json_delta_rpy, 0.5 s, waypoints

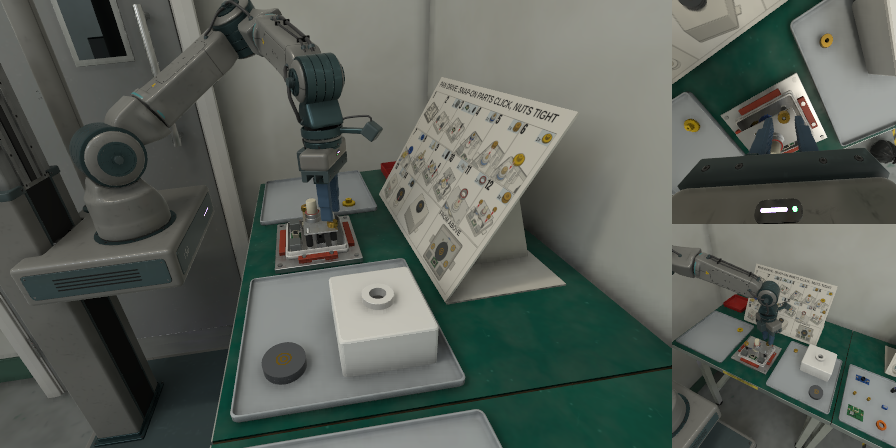R 477 -148 89, 0 -1 -100, -39 -92 1, 30. Base. Camera 447 -750 376, 6 88 -47, 99 -11 -9

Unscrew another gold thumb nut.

{"arm": {"position": {"x": -0.7, "y": -0.5, "z": -16.4}, "rotation": {"roll": 0.2, "pitch": -0.4, "yaw": -3.1}}}
